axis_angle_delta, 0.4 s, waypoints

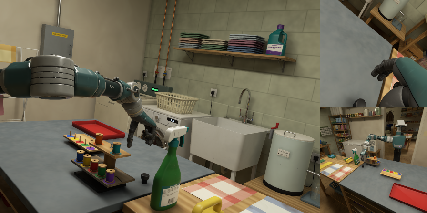R 652 -343 153, 0 0 -100, 100 -1 0, 82, tips 15 -2 124, 23 95 125, 6 95 125, -10 40 66, -22 39 60. Base. Camera -45 -1072 454, 72 68 -15, 69 -71 15

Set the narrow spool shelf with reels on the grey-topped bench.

position: -9.7 5.6 1.0; rotation: -0.86 -0.25 0.45 1.0; gripper: 8.1; thumb: 0.0 0.1 0.0; index: 0.0 -0.1 0.0; middle: 0.0 0.0 0.0; ring: 0.0 0.0 0.0; little: 0.0 0.0 0.0
base: 0.0 0.0 0.0
